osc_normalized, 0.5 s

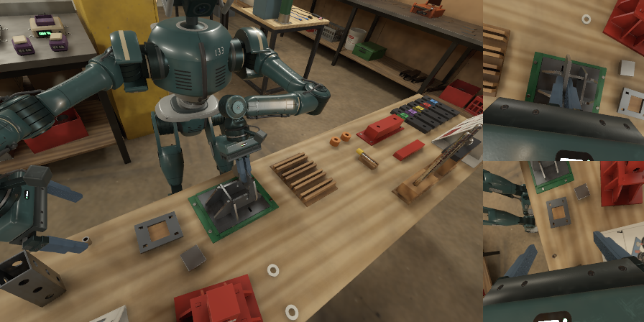R 527 -377 211, -5 48 -87, 100 8 -1, 110. L 473 26 126, 48 8 -87, 16 -99 0, 6. Base. Camera 851 -211 651, -60 34 -72, 40 91 10

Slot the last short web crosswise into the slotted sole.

[0.000, 0.000, 0.000, 0.000, 0.000, 0.000, -1.00, 0.003, -0.001, -0.158, -0.009, 0.012, 0.001, 1.00, 0.000, 0.000, 0.000]
